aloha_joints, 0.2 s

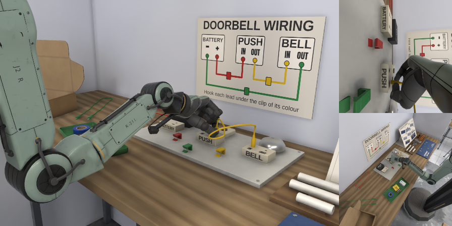R joints 0 0 112 -14 -48 -42, 654 -60 49, 48 -60 -64, 84 51 16, 0, tips 21 43 128, 25 67 130, 8 54 76, -14 52 68. Torso joints 641. Camera -110 -547 377, 71 65 -29, 67 -74 0
[-0.006, -0.008, 1.963, -0.237, -0.836, -0.735, 0.00, 0.021, 0.043, 0.128, 0.025, 0.067, 0.130, 0.008, 0.054, 0.076, -0.014, 0.052, 0.068, 0.641]

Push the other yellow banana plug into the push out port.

[-0.092, 0.020, 1.920, -0.518, -0.908, -0.444, 0.00, 0.025, 0.064, 0.117, 0.029, 0.046, 0.117, 0.008, 0.054, 0.075, -0.014, 0.052, 0.068, 0.641]
